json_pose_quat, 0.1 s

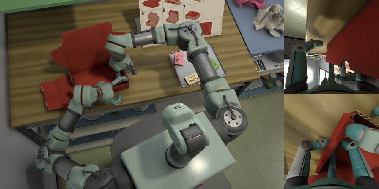R 511 -57 26, -1 -5 -100, 18 98 -5, 4, tips 0 -14 143, 6 6 141, -5 6 141. L 439 3 34, 19 -64 -74, 76 57 -30, 74, tips 0 37 145, 30 -17 145, -55 -33 146. Base. Camera -37 176 1116, 34 -22 -91, -47 -88 4
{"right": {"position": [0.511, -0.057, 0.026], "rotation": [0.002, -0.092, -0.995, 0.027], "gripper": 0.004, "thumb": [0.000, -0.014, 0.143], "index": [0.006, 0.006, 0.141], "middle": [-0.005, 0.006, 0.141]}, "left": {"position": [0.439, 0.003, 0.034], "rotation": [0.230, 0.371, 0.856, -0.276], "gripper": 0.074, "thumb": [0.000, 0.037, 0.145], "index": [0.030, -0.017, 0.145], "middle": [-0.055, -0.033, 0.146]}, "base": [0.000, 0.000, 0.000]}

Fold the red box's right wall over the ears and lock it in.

{"right": {"position": [0.510, -0.056, 0.026], "rotation": [0.003, -0.093, -0.995, 0.026], "gripper": 0.012, "thumb": [0.000, 0.007, 0.131], "index": [-0.015, -0.009, 0.122], "middle": [0.015, -0.009, 0.123]}, "left": {"position": [0.440, -0.008, 0.059], "rotation": [0.218, 0.361, 0.868, -0.262], "gripper": 0.067, "index": [0.029, -0.016, 0.145], "middle": [-0.045, -0.026, 0.148]}}
